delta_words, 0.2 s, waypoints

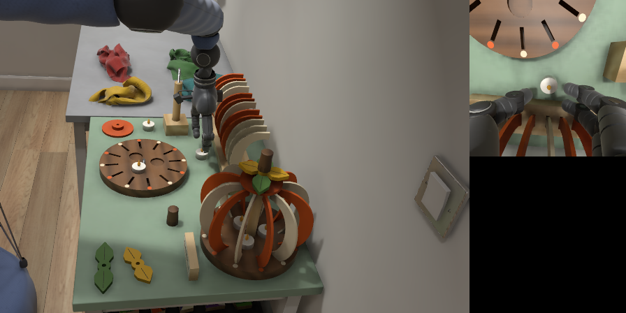R 11 761 1176, 8 100 2, -22 0 97, 49, tips 0 -37 177, 15 35 178, -15 35 178. Base. Camera 830, 8 57 82, 99 -13 0

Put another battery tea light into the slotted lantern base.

R down 10 close 8t500503499i500498500m500497500 B500500500
